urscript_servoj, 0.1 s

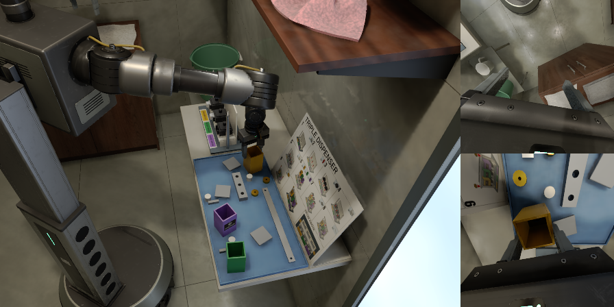R joints 74 63 -112 89 -53 -7 61, 424 -509 925, 0 0 -100, -81 58 0, 56. L joints 125 36 -126 98 -72 25 147, 540 330 1261, 0 0 -100, 0 100 0, 110. Torso joints 935. Camera -493 -888 1941, 62 32 -72, 47 -88 1
servoj([1.2852, 1.1025, -1.9624, 1.5606, -0.9235, -0.1194, 1.0644]) # right
rq_move(126) # right
servoj([2.1831, 0.6358, -2.2040, 1.7121, -1.2646, 0.4433, 2.5603]) # left
rq_move(0) # left
set_torso([0.935])

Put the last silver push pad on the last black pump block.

rq_move(154) # right
